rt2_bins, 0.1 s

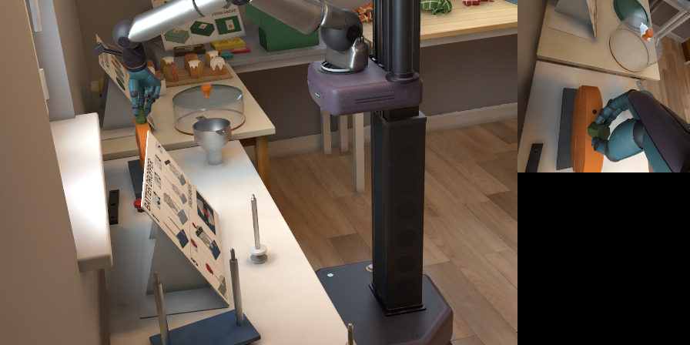R 641 -84 981, 16 29 -94, -42 -84 -33, 21, tips 15 29 125, 24 63 125, 7 68 126, -10 42 56, -22 42 51. Base. Camera 579 1912 1668, -12 -90 -42, -98 17 -8

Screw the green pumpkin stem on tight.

0 128 128 128 128 128 84 238 128 128 128 128 128 128 128 128 128 128 128 128 128 128 128 128 128 128
